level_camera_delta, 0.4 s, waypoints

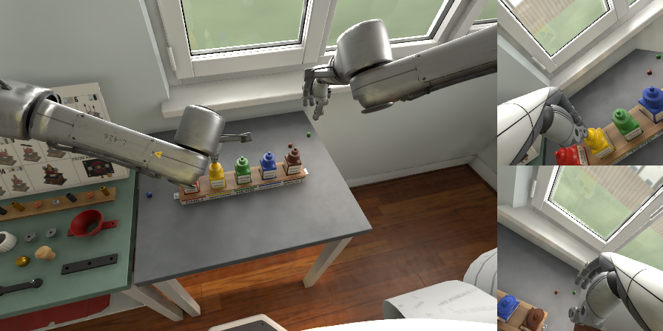R 167 405 521, 0 100 0, -11 0 99, 41, tips 14 22 134, 26 79 135, 7 80 135, -11 43 71. L -96 505 437, 0 100 1, 23 1 -97, 0, tips 18 -45 134, 18 -55 135, 7 -47 75, -11 -44 67. Base. Head -13 51. Camera 658, 0 78 63, 100 0 0

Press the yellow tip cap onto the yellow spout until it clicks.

R500501502500500500501t500500500i500500500m500500500r500500499 L500520499499500500500t506461478i509540475m500500496r500499496
